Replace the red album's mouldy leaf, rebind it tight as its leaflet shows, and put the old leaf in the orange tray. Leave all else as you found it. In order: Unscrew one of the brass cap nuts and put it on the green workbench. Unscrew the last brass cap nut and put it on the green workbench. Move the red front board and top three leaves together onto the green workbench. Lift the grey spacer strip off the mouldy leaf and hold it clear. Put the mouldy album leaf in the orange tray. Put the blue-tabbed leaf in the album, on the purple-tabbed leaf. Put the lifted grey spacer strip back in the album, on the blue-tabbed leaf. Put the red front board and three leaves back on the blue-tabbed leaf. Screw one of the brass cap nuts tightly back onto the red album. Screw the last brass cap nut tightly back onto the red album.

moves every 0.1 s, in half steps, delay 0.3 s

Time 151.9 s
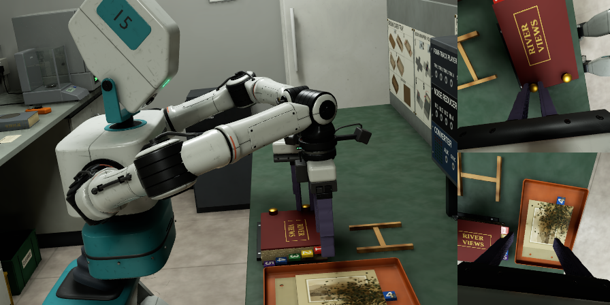C517 R532629508500600500495500400096e466572473 L531641580500600500409500542021e503579649

L498500500500618500500
L498500500500620500500
L498500500500620500500
L500500500500618500500e500502500
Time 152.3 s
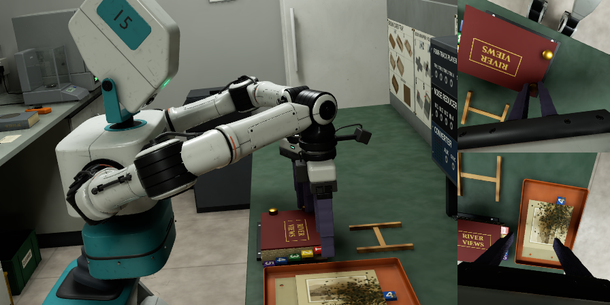C517 R532630508500600500495500400096e466572473 L531641580500600500465500594021e503581650

L500500500500618500500
L500500500500612500510
L500500500500570500500
L500500500500524500500
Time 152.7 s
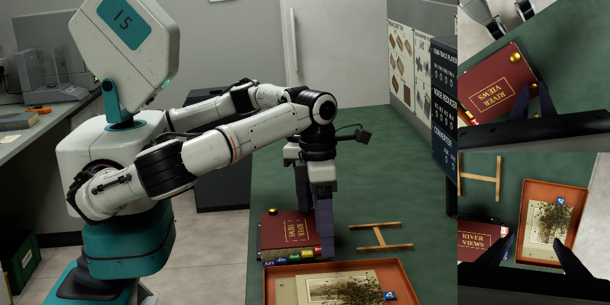C517 R532630508500600500495500400096e466572473 L531641580500600500552500586021e504583650

hold
hold
hold
L500500500500450500500
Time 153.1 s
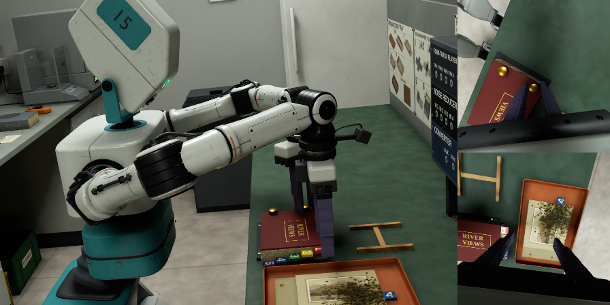C517 R532629508500600500495500400096e466572473 L531641580500600500582500557031e504584649

L500500500500400500500
L500500500500382500500
L500500500500382500500
L500500500500382500500
L500500500500380500500
